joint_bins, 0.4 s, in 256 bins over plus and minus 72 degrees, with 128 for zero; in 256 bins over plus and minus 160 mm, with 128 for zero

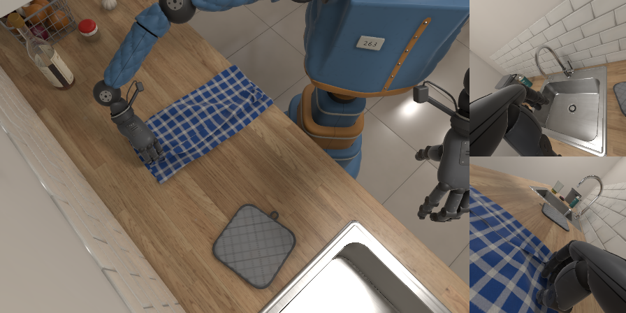R joints 69 80 -105 47 165 -64 -108, 380 -659 24, 9 6 -99, 71 69 11, 20, tips 17 29 124, 25 65 124, 6 65 124, -14 65 121. L joints 103 5 -71 78 59 -98 66, 563 -27 365, 1 0 -100, -100 0 -1, 96, tips 17 13 122, 29 -105 124, 6 -107 125, -18 -107 121. Torso joints 449. Camera 784 -379 990, -38 -2 -92, -6 100 0

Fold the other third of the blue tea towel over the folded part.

122 127 137 128 122 128 131 79 128 123 128 128 132 128 128 131 128 128 132 128 129 127 128 127 128 128 128 255 128 128 128 128 128 128 128 128 128 128 128 128 125
